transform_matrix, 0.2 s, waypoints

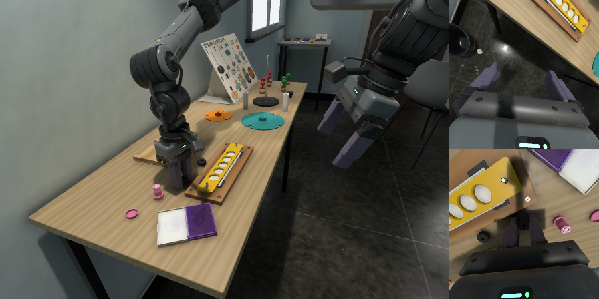R 556 -129 18, 0 0 -100, 97 23 0, 24. L 361 153 166, 13 -33 -94, -65 -74 17, 94. Base. Camera 787 350 408, -53 -68 -51, -77 63 -4
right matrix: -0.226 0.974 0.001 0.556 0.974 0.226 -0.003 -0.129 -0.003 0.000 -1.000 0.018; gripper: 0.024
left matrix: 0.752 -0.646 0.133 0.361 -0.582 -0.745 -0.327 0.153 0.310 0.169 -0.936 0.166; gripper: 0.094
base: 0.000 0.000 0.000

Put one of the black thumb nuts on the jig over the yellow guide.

right matrix: -0.226 0.974 0.002 0.557 0.974 0.226 -0.003 -0.128 -0.004 0.001 -1.000 0.042; gripper: 0.019
left matrix: 0.752 -0.646 0.133 0.361 -0.582 -0.745 -0.328 0.153 0.311 0.169 -0.935 0.166
